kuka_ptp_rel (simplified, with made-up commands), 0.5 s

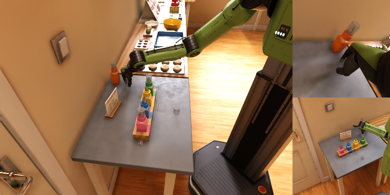R joints 13 37 77 -85 80, 458 -537 25, 0 0 -100, 5 -100 0, 13, tips 15 26 124, 15 63 125, 6 44 65, -10 41 57. Torso joints 768. Base. Camera 794 266 657, -38 -66 -65, -86 51 -2

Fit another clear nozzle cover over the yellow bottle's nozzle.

PTP_REL {A1 -1.91, A2 -1.08, A3 20.28, A4 -14.99, A5 -8.15}
GRIP(0.0)
SET_thumb({thumb_x 1.1, thumb_y -0.5, thumb_z -0.1})
SET_middle({middle_x 0.1, middle_y 1.0, middle_z -1.6})
SET_ring({ring_x -1.0, ring_y 0.8, ring_z -0.6})
